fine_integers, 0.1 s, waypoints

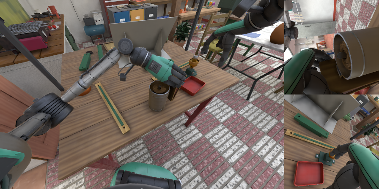R 570 -212 214, -1 -2 -100, 94 35 -1, 85, tips 15 -3 125, 24 97 126, 7 97 125, -10 41 66, -21 39 60. L 496 -59 146, 52 -61 -60, 76 65 -1, 75, tips 15 -3 124, 21 -94 125, 4 -91 125, -12 -91 122, -27 -88 110. Base. Head 9 40. Camera 159 13 426, 63 11 -77, 15 -99 -3
57007,-21193,21448,17925,25738,-284,8510,1523,-316,12469,2353,9706,12572,656,9683,12548,-973,4066,6568,-2137,3873,5984,49612,-5876,14641,9353,20571,-4817,7461,1533,-283,12416,2110,-9380,12525,431,-9108,12517,-1233,-9110,12189,-2720,-8823,10951,0,0,0,1505,7008

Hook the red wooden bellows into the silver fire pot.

56939,-21201,21477,17924,25737,-284,8566,1505,-346,12468,2358,9767,12578,652,9702,12548,-974,4065,6542,-2119,3873,5934,49575,-5837,14074,9360,20575,-4814,5954,1657,-3445,12213,2080,-7398,12537,392,-7980,12424,-1253,-8581,12138,-2718,-8820,10956,-18,49,-5,1501,6984
